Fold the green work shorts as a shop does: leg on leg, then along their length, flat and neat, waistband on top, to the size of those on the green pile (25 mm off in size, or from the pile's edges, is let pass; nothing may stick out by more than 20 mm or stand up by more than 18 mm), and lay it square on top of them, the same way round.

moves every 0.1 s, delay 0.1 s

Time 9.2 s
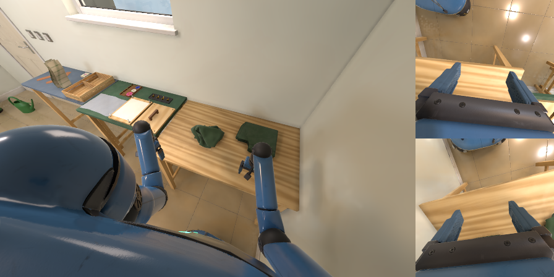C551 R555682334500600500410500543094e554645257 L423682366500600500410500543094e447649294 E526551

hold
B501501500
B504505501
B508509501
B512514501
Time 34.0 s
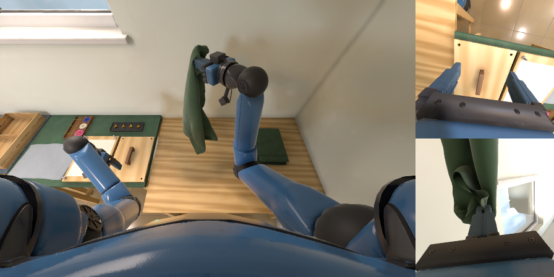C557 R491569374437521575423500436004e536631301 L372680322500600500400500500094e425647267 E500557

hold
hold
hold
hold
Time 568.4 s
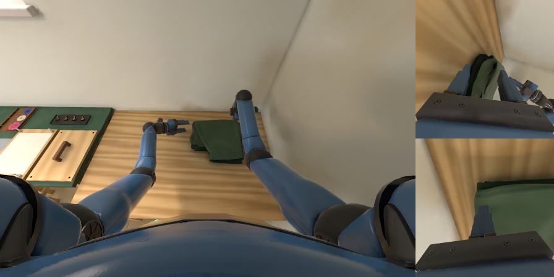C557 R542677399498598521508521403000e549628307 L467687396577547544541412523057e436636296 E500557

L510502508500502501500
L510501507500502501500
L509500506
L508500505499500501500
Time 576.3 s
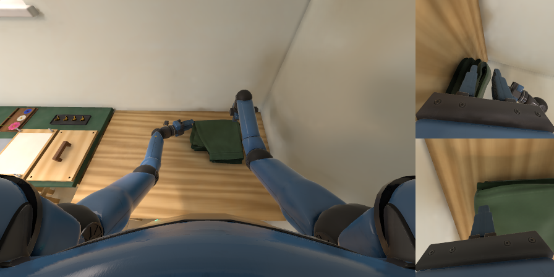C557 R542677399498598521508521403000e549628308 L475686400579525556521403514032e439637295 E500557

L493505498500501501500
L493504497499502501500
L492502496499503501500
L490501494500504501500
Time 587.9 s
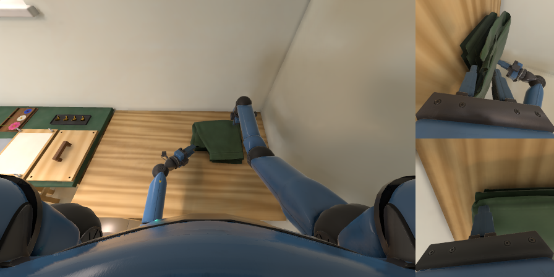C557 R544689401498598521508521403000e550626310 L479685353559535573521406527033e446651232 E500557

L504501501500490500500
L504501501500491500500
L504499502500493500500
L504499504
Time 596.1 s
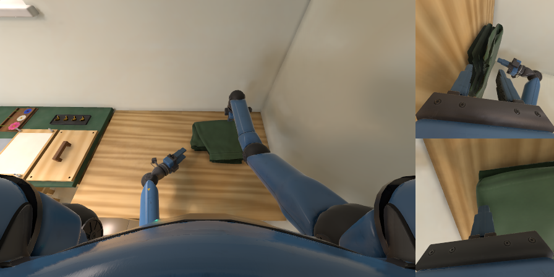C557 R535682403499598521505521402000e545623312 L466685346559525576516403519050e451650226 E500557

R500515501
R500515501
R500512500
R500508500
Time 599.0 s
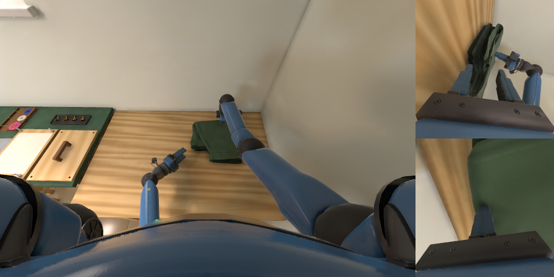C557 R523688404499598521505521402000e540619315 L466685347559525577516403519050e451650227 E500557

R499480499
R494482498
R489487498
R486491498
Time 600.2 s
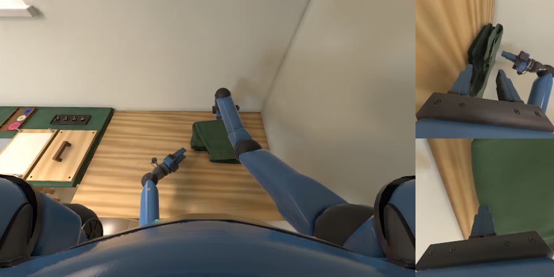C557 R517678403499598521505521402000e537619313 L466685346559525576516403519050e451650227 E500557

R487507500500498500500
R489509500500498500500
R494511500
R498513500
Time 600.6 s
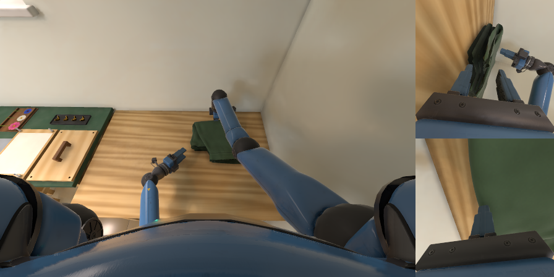C557 R512681403498598520508520402000e535617314 L466685346559525577516403519050e451650227 E500557

R500515500
R500515501
R500512501
R501509500
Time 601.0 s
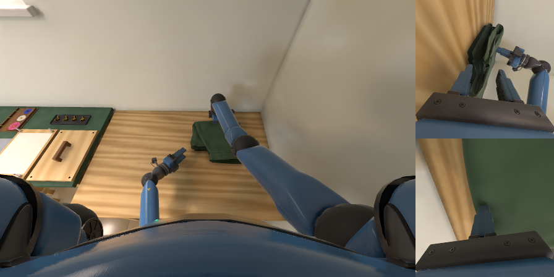C557 R511688404498598520508520402000e534615316 L466685346559525577516403519050e451650227 E500557

hold
hold
hold
R501504500
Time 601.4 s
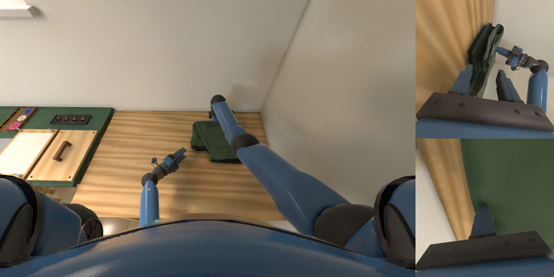C557 R512689404498598521508521403000e534615317 L466685347559525577516403519050e451650227 E500557

R501497499
R501489499
R500484499
R498481499
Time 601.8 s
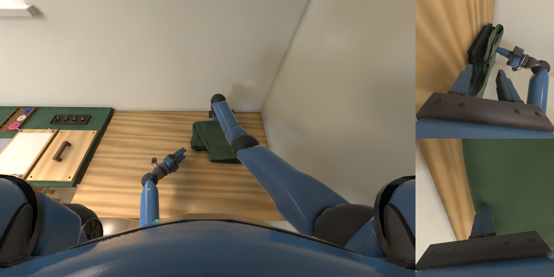C557 R512686403498598521508521403000e534617315 L466685346559525576516403519050e451650226 E500557

R489486497500499500500
R480493497501498500500
R475497497501498500500
R477499497501498500500
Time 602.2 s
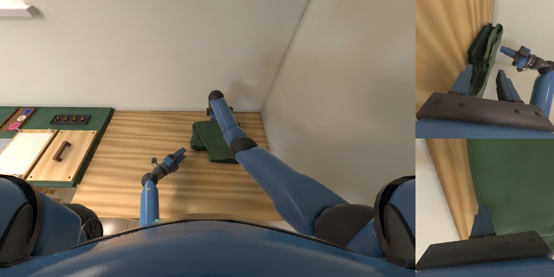C557 R506681403498598521510521403000e531616314 L466684346559525577516403519050e451650227 E500557

R486503498
R496509500
R500515501
R500518501
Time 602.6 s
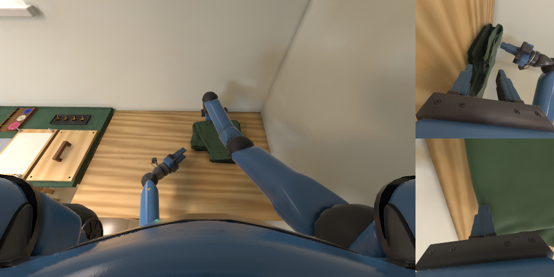C557 R501684402498598522512522403000e529614315 L466685346559525577516403519050e451650227 E500557

R500516501
R500512500
R500508500
hold
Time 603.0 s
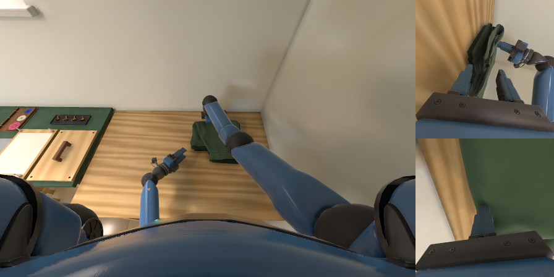C557 R500688403497597522511523403000e528612318 L466684347559525577516403519050e451650227 E500557

hold
R502506499
R502496499
R502487498
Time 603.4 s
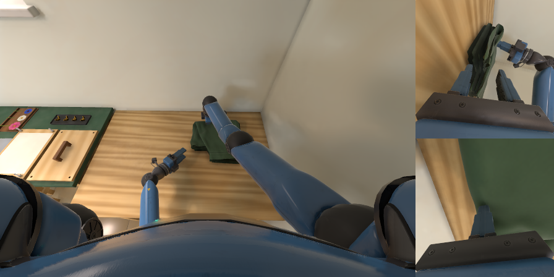C557 R500689403497597522511523403000e528612317 L466685347559525577516403519050e451650227 E500557

R501481499
R499480499
R490486498501499500500
R481495496502499500500
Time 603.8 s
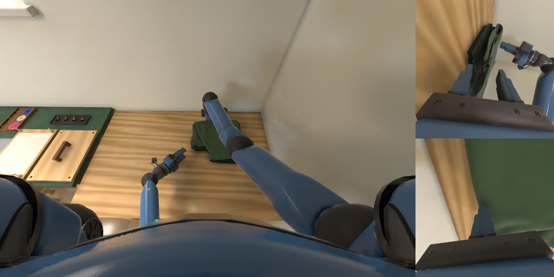C557 R500682402497598522511522403000e529615314 L466685346559525576516403519050e451650226 E500557

R477500496502499500500
R479501497502499500500
R487504499
R496509500
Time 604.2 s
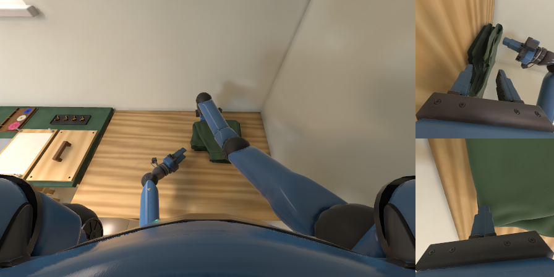C557 R491681401497597525513525404000e524614313 L466685346559525577516403519050e451650227 E500557

R500515501
R501519501
R500516501
R500512501
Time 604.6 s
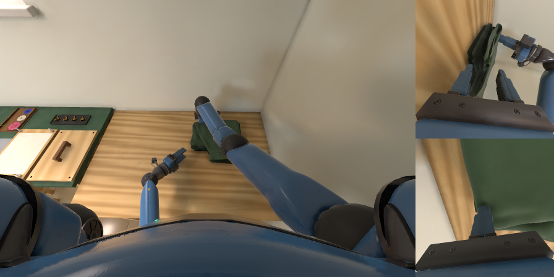C557 R490687401497597525513525404000e523612315 L466685346559525577516403519050e451650227 E500557

R500507500
hold
hold
R501504500
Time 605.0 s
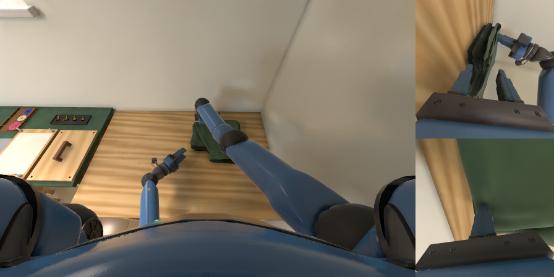C557 R490689402497597526513526404000e523609318 L466684347559525577516403519050e451650227 E500557

R501496499
R501487499
R500480499
R499479498
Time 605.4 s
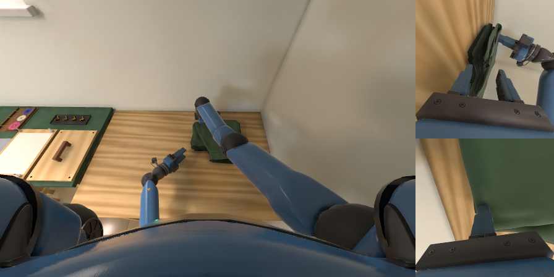C557 R491685401497597525513525404000e524613314 L466685346559525576516403519050e451650226 E500557

R492487497501499501500
R484495497502499501500
R481499497503499500500
R482501497502499500500
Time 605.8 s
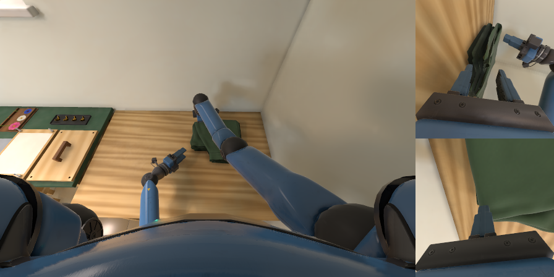C557 R486680400496596527514527405000e522614312 L466684346559525577516403519050e451650227 E500557

R489505498501499500500
R496509500
R500516500
R500519501
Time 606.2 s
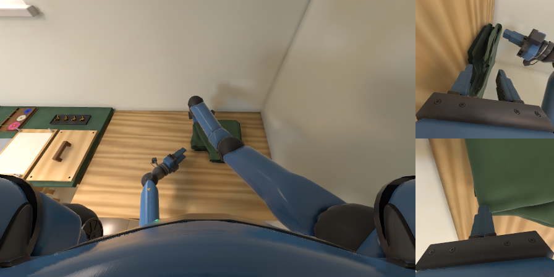C557 R482684400496596528515529405000e520612313 L466685346559525577516403519050e451650227 E500557

R500517502
R500512501
R500506500
hold
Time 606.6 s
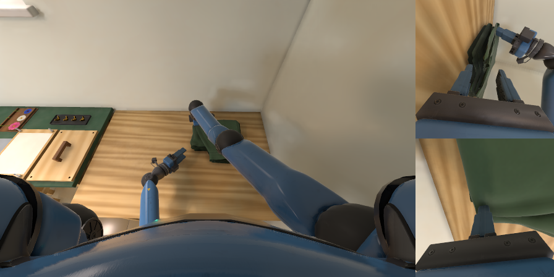C557 R482689400496596529515529405000e518607316 L466685346559525577516403519050e451650227 E500557

hold
R501503499
R500498499500500500500
R500491499501500501500
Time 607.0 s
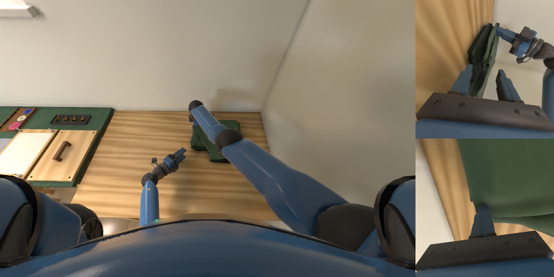C557 R482689400496596529515529406000e519609315 L466685346559525577516403519050e451650227 E500557

R501482498502500501500
R501476498
R500476498501500500500
R500481498502500500500
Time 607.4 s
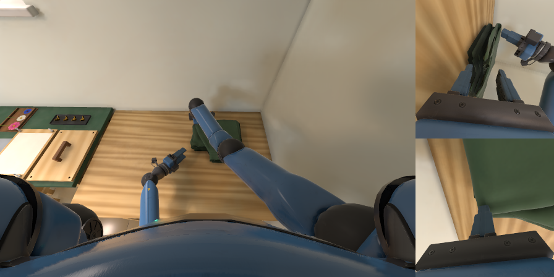C557 R482681400495595531515531406000e521616310 L466685346559525576516403519050e451650227 E500557

R500490498
hold
hold
hold
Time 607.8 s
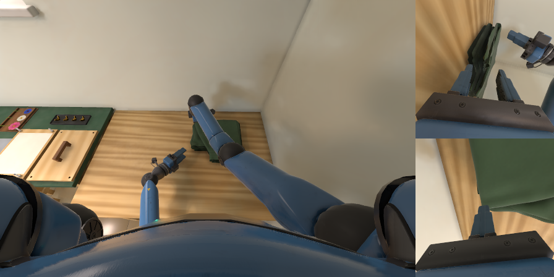C557 R482677399495595532515533407000e521618309 L466685346559525576516403519050e451650227 E500557

R499500492497501500500
R498501484494502499500
R498502477494502499500
R498503473494502499500
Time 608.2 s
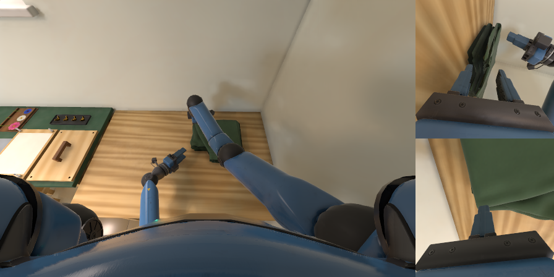C557 R481678395496596527513527405000e521618308 L466685346559525576516403519050e451650227 E500557

R497503470493502499500
R496503470493503500500
R497503472493503499500
R497503476494502499500
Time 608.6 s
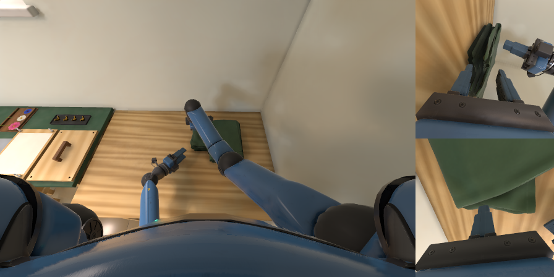C557 R480679380498599517509517402000e521625302 L466685346559525576516403519050e451650227 E500557

R497504481494502499500
R499505487494502499500
R500508494496501500500
R500513499
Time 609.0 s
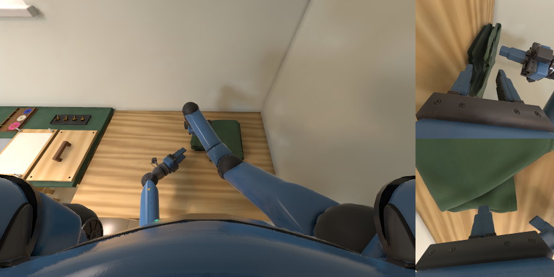C557 R479682374499600509507509401000e521626300 L466685346559525576516403519050e451650227 E500557

R500517501
R500518501
R500515501
R500510500
